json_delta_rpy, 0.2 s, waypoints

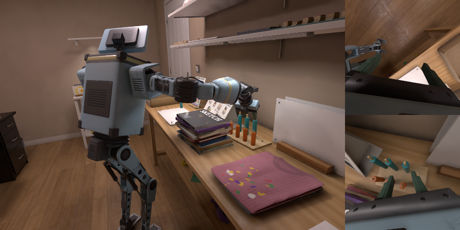R 291 -738 158, 57 -6 -82, -13 -99 -2, 46. L 363 295 296, 2 2 -100, 100 -2 2, 110. Base. Camera -791 -989 535, 77 56 -31, 56 -82 -7

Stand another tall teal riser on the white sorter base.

{"right": {"position": {"x": 7.6, "y": -14.2, "z": -24.2}, "rotation": {"roll": -0.9, "pitch": 0.2, "yaw": -0.5}}, "left": {"position": {"x": -0.3, "y": 1.1, "z": -0.9}, "rotation": {"roll": -0.1, "pitch": 0.3, "yaw": 0.4}}, "base": {"forward": -0.3, "left": -0.4, "turn_left": 0.0}}
